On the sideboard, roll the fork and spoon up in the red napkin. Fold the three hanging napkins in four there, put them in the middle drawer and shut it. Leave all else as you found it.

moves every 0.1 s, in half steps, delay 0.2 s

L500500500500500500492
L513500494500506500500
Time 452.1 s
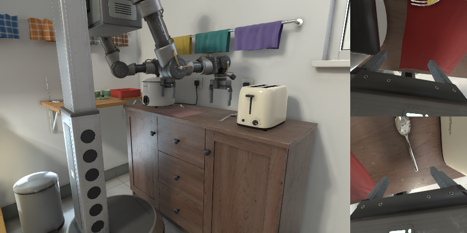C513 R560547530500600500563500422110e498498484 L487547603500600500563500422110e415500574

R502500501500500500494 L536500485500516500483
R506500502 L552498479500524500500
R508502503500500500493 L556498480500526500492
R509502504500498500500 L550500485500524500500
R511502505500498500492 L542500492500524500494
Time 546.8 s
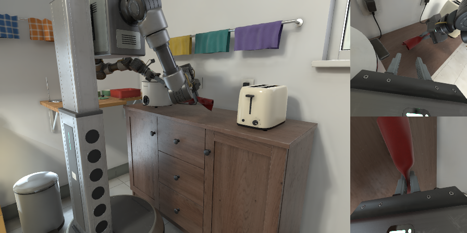C513 R533549579536587533562451561010e504527486 L482523604584554496495500400040e365502629

R463498437494500506500
R461500439494500506500e496506452
R463502437e499504447
R461504436498500503500e494504443
R461504436495500504500e494502443
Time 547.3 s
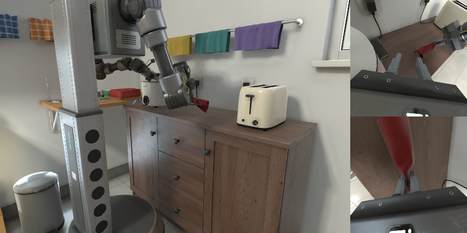C513 R524548563532590529564457563010e501529476 L482523604584554496495500400040e365502629

R461502436495500504500
R460504437497500505500
R460504440497500505500
R463504444
R464506450496500502500
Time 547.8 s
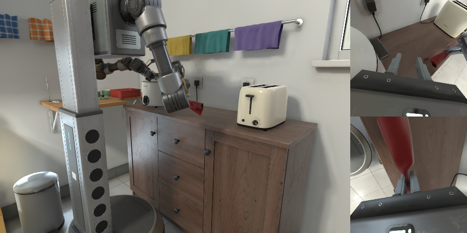C513 R514549546529592527566461564010e500529460 L482523604584554496495500400040e365502629

R467508456495500504500
R469506463497500505500
R469510470498500503500
R472514477
R477520480
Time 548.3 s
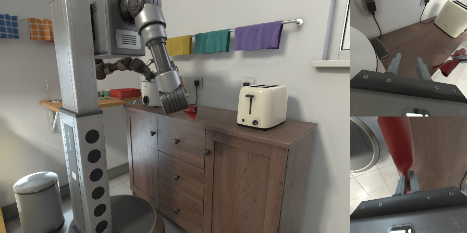C513 R505551533526594524567465565010e499528448 L482523604584554496495500400040e365502629

R478528483
R481534485
R483538486
R489530491
R493514496
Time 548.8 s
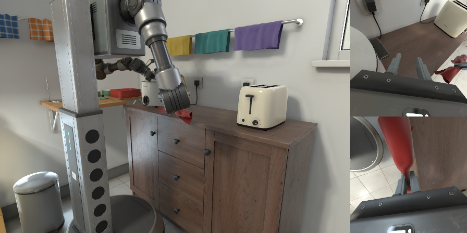C513 R498557528526594523567465565010e500525441 L482523604584554496495500400040e365502629

R498502499
hold
hold
hold
R510498507
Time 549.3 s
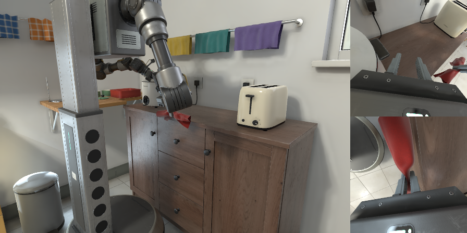C513 R497561526525594523567466565010e501524440 L482523604584554496495500400040e365502629

R519498515
R523500520
R522500522
R523500523
R524500521
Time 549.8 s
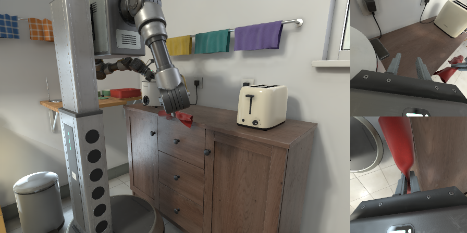C513 R500561529525594523567466566010e499526441 L482523604584554496495500400040e365502629

R526502522
R525502524
R527502525
R526502527
R526502527
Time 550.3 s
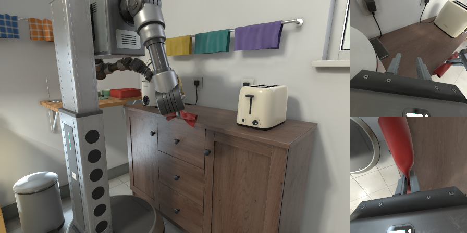C513 R506562535525594523567466566010e495528447 L482523604584554496495500400040e365502629

R526504527
R526506529
R528508530
R527508535
R531506537
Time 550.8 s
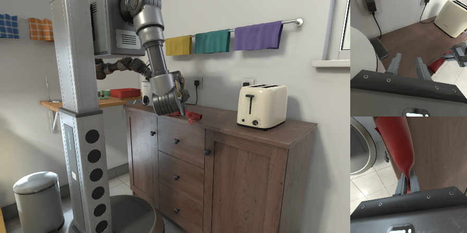C513 R514563542525594523567466566010e492531455 L482523604584554496495500400040e365502629

R533502541
R530500541
R532500545
R534500546501500498500
R535498549
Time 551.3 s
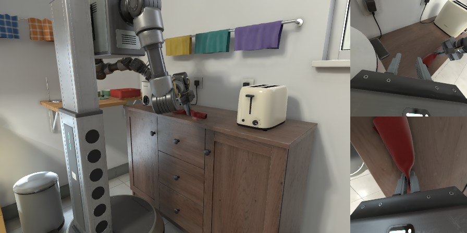C513 R522565553525594523567466565010e490532467 L482523604584554496495500400040e365502629

R533498551
R533500555
R535500559501500498500
R536498562
R536498562503500499500
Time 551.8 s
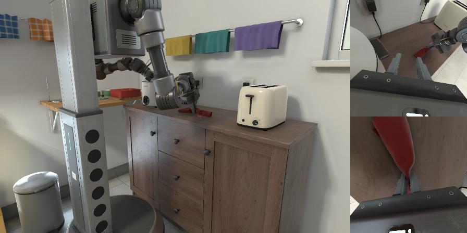C513 R531565566526594524567465565010e493531481 L482523604584554496495500400040e365502629

R536498565
R537498568501500498500
R539498571
R538498573501500498500
R540498577
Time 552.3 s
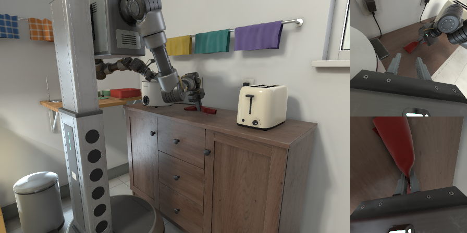C513 R541565584527593524567464565010e499525499 L482523604584554496495500400040e365502629

R540498577503500499500
R542498581
R540498577
R525496550501500498500
hold
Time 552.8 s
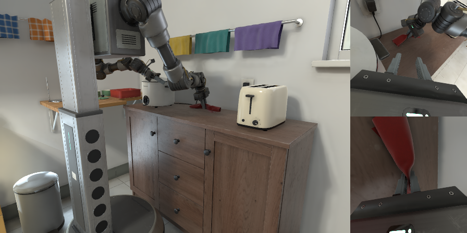C513 R552565605527593525567463565010e506512520 L482523604584554496495500400040e365502629

hold
hold
hold
hold
hold
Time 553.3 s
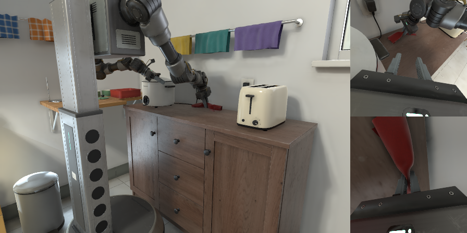C513 R555565611528593525566462565010e508505526 L482523603584554496495500400040e365502629

hold
hold
R501498498508500491500e488520482
R499500497517500482500
R495500497520500477500
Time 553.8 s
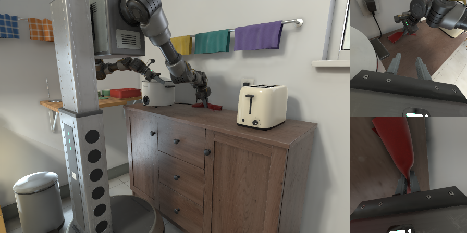C513 R555565611528593525566462565010e508505526 L482523604584554496495500400040e365502629

R497498498520500477500
R497500498520500477500
R497500498520500477500
R497500498522500478500
R497498498519500482500
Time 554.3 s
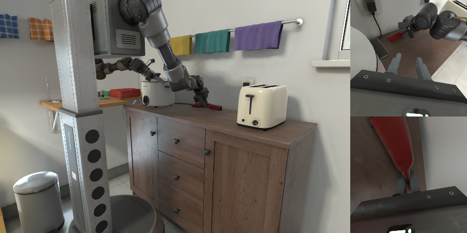C513 R554565610546579541556438555010e505516513 L482523604584554496495500400040e365502629

R499498497510500488500
R501500498
hold
hold
hold
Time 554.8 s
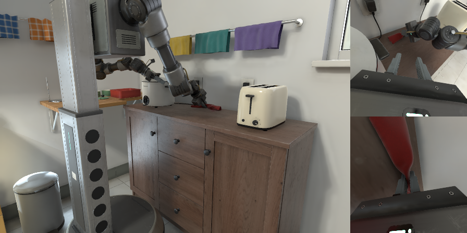C513 R554565610554568549548427548009e505518509 L482523604584554496495500400040e365502629

R503496502500500500510
R507492507500500500523
R507490507
R505490503500500500523
R499490497
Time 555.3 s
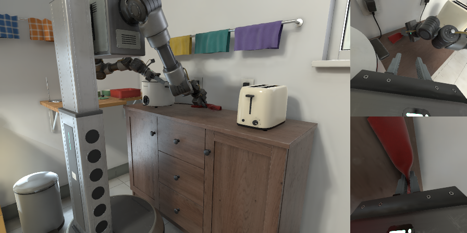C513 R555564611554568549548427548022e506517510 L482523604584554496495500400040e365502629

R494492494500500500505
R491492492
R489490488
R486482486499500502500
R482478483
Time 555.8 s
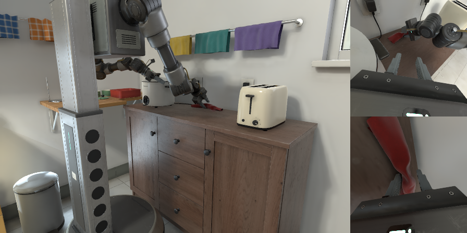C513 R554562610554568549548427548043e506518509 L482523604584554496495500400040e365502629

R488484490499500502500e510502488
Re522494493
R500496500500500500503e525490495
R491488489499500502500e518498488
R480474480498500503500
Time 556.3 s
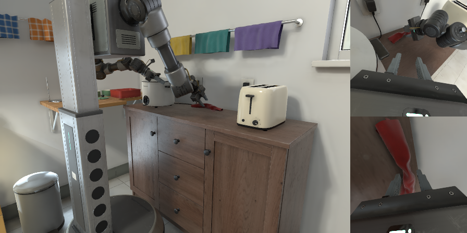C513 R551558607553569549549428549043e508519505 L482523604584554496495500400040e365502629

R479470474502504508500
R484472470508506513500
R487476465511508512500
R493476460511508512500
R500476452511508512500
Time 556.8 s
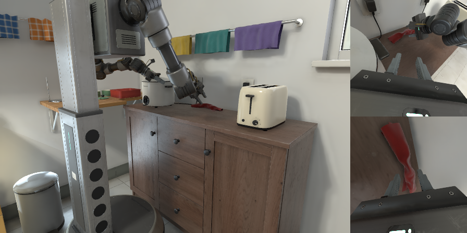C513 R547552602551571549554430546046e510520499 L482523604584554496495500400040e365502629

R502476446513510513500
R505476441513510513500
R510478437511508512500
R515480433511508512500
R517480430511508512500
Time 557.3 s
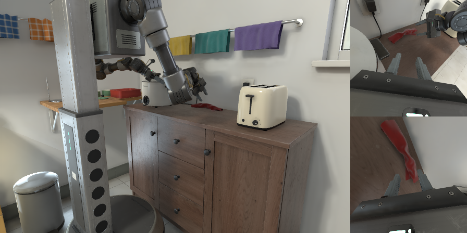C513 R547545587546571553567433532046e502528484 L482523604584554496495500400040e365502629

R520482427511508512500
R522484426511508512500e382512544
R515492448506506509500e421502544
R507498478
R505500496
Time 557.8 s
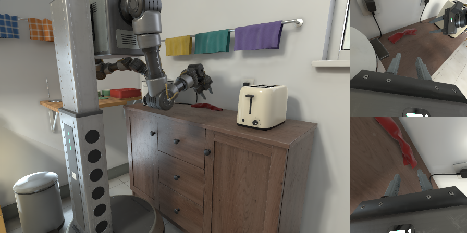C513 R551540570542570558575438522046e480532486 L482523603584554496495500400040e365502629

hold
hold
Re518502483
Re537502469
Re549502463
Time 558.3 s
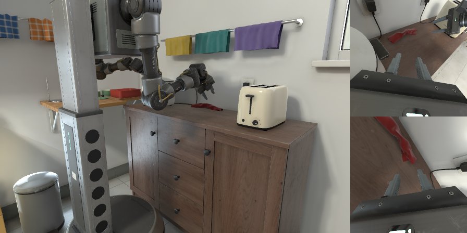C513 R552540567541571557576439520046e476532489 L482523604584554496495500400040e365502629

Re549500465
Re554496466
R499498502e556492465
R501490496508502503500e532496480 L502494501499498497500
R502476487517506507500e487504508 L504486501500494493500
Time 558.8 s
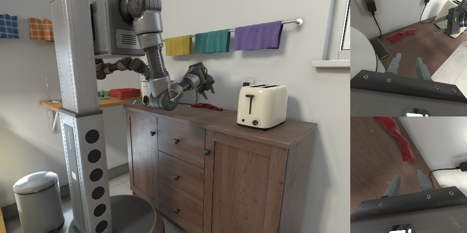C513 R552540567542571557576439520046e489532479 L482523604584554496495500400040e365502629

R502468479524508511500e461506530 L507480500502492489500
R503466478526510512500e470502528 L506478502502490489500
R503466478524510511500e487502513 L506478502502490489500
R504466476524510511500e501502498 L507478500502492489500
R507466476526510512500 L508476498502492487500
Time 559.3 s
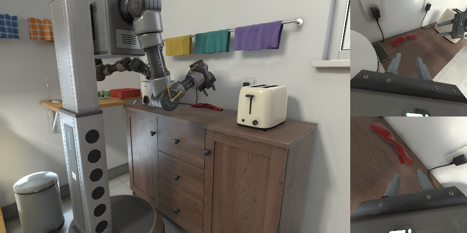C513 R553534563541564565581441506046e488532480 L483519604587549501500501400040e364504626

R507464476526510512500 L507478500502490487503
R505462477525510509500e507500468 L504478501501490488500
R507464476525510509500e508500455 L504476501502490489500
R507464476525510509500e506500454 L506478502503490488500
R507464476527510510500e497500465 L507478500502490487500
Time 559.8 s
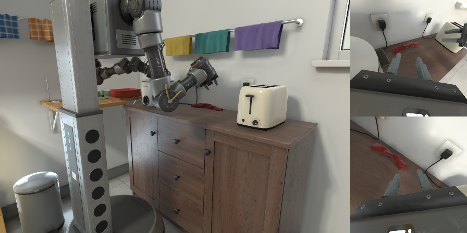C513 R554524556542551575586451485046e489532476 L485513604592539509509502400040e363511619

R507462476527508510500e496500473 L507478500501490488500
R507464476524506511500e503498473 L506478502502490489500
R507462476526504512500e507498471 L506478502502492489500
R507464476526502512500e502498472 L506478502502490487500
R508464474526502512500 L504478501502490487500
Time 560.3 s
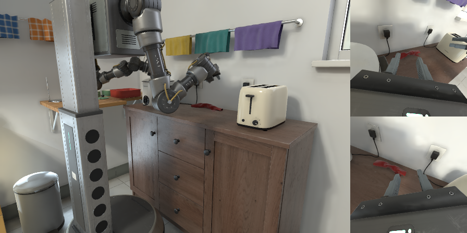C513 R556514550544537582588465468046e490532466 L486507604594529517518502402043e364519607

R506464473526504512500 L504478501502490489503
R505462474526504512500 L504478501502490489500
R507462476526502512500 L506478502501490488500
R509462475526502512500 L505478503501490488500
R509464472526504512500 L504476501503490488500
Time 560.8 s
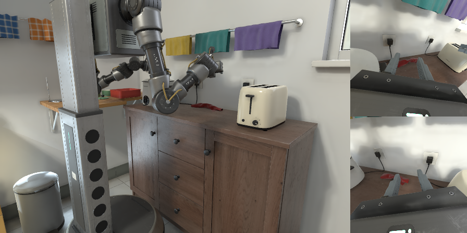C513 R557504543543522587590485459046e490532459 L488501604595519526526501403046e367527593

R506474480519502508500 L503484499503494492500
R502488489 L500492500501496496500
R500498500502500501500 L501498503
hold
hold
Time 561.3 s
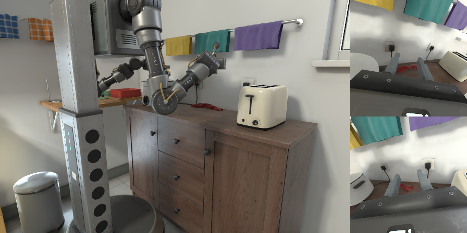C513 R559497537543510590590500457046e489531455 L489497605594511532532500405046e371531582

B500500494
B500500479
R501500498 B500500461
R502500497 L502500497 B500500451
R502500494 B500500452
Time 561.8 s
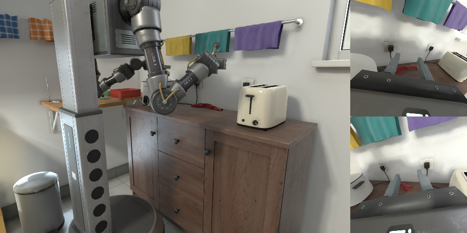C513 R560497534546510588589500454046e488531453 L491497603595510530530500405046e373531582

R499500497 B500500462
B500500480
L498500503
R498498506 L497500505
hold
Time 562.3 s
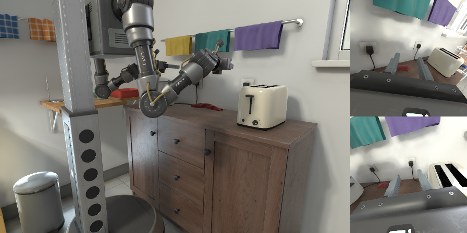C513 R563497511558510581581500442046e480531442 L506497590598511516516500401046e385531587

hold
hold
R500498500 L500498500
R500488500e500488500 L499488502e500488500
R500472500e500472500 L499474502e498472499
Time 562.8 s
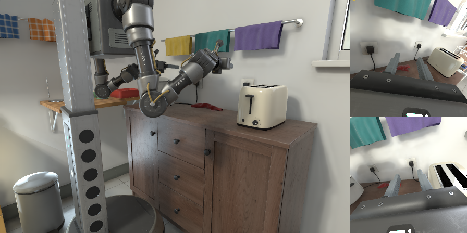C513 R563497512558510581581500442046e480531443 L505497591598511516516500401046e385531587

R500458500e501460498 L500458500e500460500
R498450499e508456496 L499450497e506458502
R498450499e508456496 L499448497e506458502
R500452500e507456497 L500454500e504458501
R502458501e502458501 L501458503e500458500
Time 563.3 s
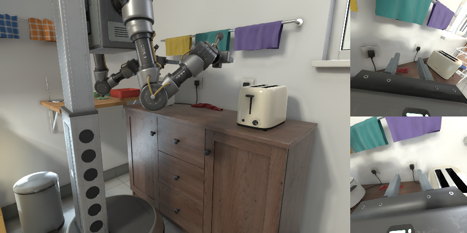C513 R563488512558510581581500442046e481524442 L505488591598510516517500401046e385524587

R500460500e497458501 L500460500e498458499
R500462500e497460501 L498462499e498458499
R498458499e500460500 L498460499e500460500
R500460500e499460502 L500460500e500460500
R500464500e493460503 L502466501e497458498
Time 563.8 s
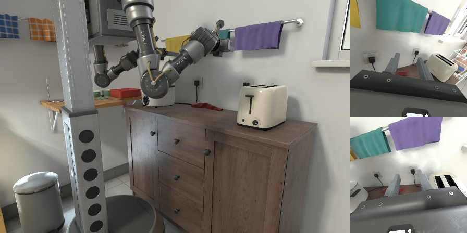C513 R563477512558510581581500442046e482512442 L505477591598511516516500401046e386512587

R499474502e487464506 L500474500e492462497
Re491482503 Le494480498
hold
hold
hold
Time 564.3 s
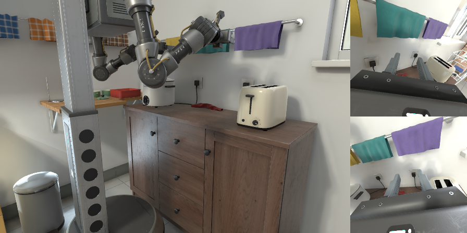C513 R563469513558510581581500442046e480503443 L505469591598511516516500401046e385503587

hold
R502478530487496494500 L514478512511502509500
R501458563475494491500 L526458522519504518500
R507452577470492487500 L536454529523506523500
R508454575470492487500e640444494 L536456529523506523500
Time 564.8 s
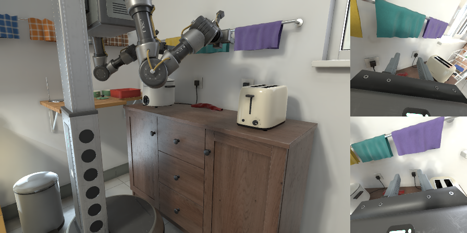C513 R563467515557512581582497443046e484503443 L506467591598512516516503401046e387503590

R505464558475494491500e627434478 L527464525518504519500e564396657
R501470542479496491500e610432479 L517470514516504515500e557376653
R497474534483494493500e597432487 L513476506514504514500e562352642
R497474537483494493500e600420494 L516478505513506513500e578326626
R503476543481494492500e602408505 L518482517513504516500e588310599
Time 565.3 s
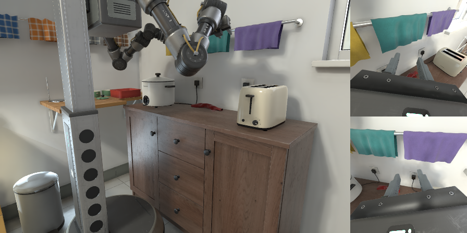C513 R564457532555526580584475451046e516489442 L514456598595526516509524403046e406482624

R506478542479494491500e599400517 L520486525514504519500e585324563
R504474545477494492500e599384532 L522480529517504521500e575338535
R501470553473492490500e597364552 L524476525521504523500e568348516
R500466558470492487500e587348560 L524470525522504524500e557360504
R501472556469492489500e571342559 L524474525524504525500e544380495
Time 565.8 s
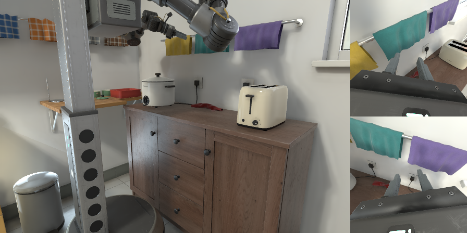C513 R565450543553536577583461461046e543465446 L519450602592536517502539408046e426439646

R502476554469492489500e551346557 L525476524524504525497e537396488
R504480553467492488500e533358563 L523480520522504524500e530408484
R503484550469490489500e514386562 L521482519519504522500e518420483
R502486547473486494500e505416551 L522486517513506523500e514428486
R501488546475484498500e499434545 L522490517509506523500e513438484
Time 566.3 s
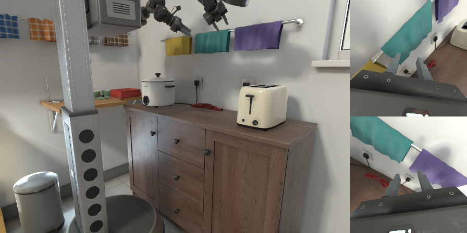C513 R566443558553550568580443480046e559426462 L525443608583551524488557419043e437409645

R502488547475484498500e496438546 L521488516508504524500e512440482
R504490545475484498500e492442545 L519490518506504523500e512440479
R504490545475484498500e489442546 L519490518506504523500e515440474
R502490544477484499500e486442546 L519492518506504523500e518444469
R501490542477484499500e482444548 L519492515506504523500e520448466
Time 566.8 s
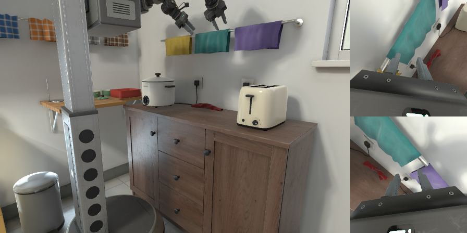C513 R567440571547564561578438505046e559407475 L531440613572565525472560425043e441391640

R502492540475484498500e479444551 L519490515507504522500e521456464
R503494538476484496500e473444552 L519492515509504523500e525462462
R503494538476484496500e469446554 L518494517508504524500e529462457
R503494535477484499500e465450556 L516494515506504523500e530466455
R504494534477486499500e460450557 L516494513506504523500
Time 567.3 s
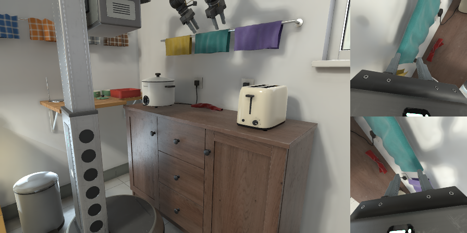C513 R568438582540576551574441531046e553391489 L536438617557577528457557431043e447379631

R502496533476486496500e455456561 L516496513509504523500
R502496530476484496500e451462563 L514498512509504523500e535480444
R503498528475484498500e446466567 L514498512506504523500e536476435
R505496522482488498500e451476556 L511496509505504518500e531480446
R502496511491494499500
